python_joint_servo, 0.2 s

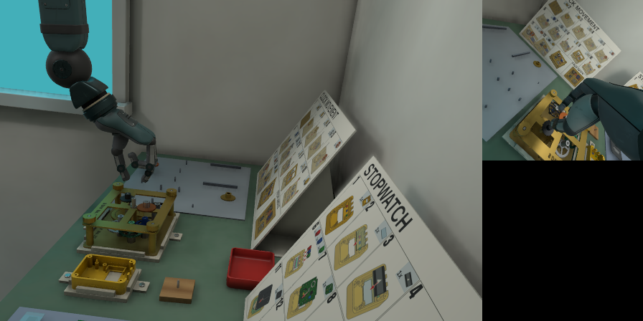R joints 27 50 126 -34 2, 478 -192 906, 2 1 -100, 88 -47 1, 11, tips 15 28 124, 15 65 125, 6 43 74. Torso joints 792. Base. Camera 258 -950 1230, 49 80 -33, 87 -49 10
arm.servo_j([0.465, 0.874, 2.203, -0.590, 0.036])
arm.gripper.move(0.011)
arm.move_thumb(0.015, 0.028, 0.124)
arm.move_index(0.015, 0.065, 0.125)
arm.move_middle(0.006, 0.043, 0.074)
torso.move(0.792)
base.move(0.000, 0.000, 0.000)

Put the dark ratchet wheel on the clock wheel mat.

arm.servo_j([0.483, 0.897, 2.216, -0.616, 0.003])
